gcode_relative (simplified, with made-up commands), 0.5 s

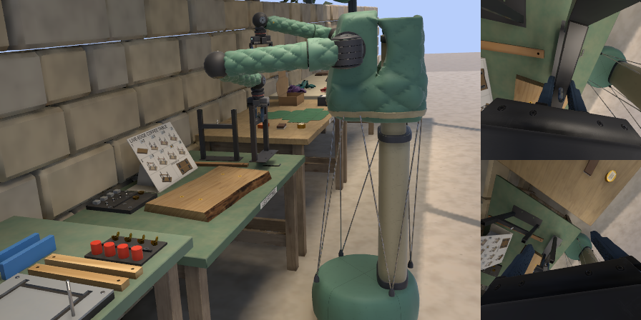R 600 -540 1291, 1 0 -100, -78 -63 0, 110. L 558 -206 984, 0 0 -100, -99 11 0, 25. Base. Camera -12 2325 1491, 25 -93 -27, -97 -25 -6

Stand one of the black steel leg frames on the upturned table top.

T1 G91 G1 X0.1 Y0.3 Z0.1
T2 G91 G1 X21.4 Y65.6 Z5.9 A-0.1 B0.2 C-20.3 S0.0
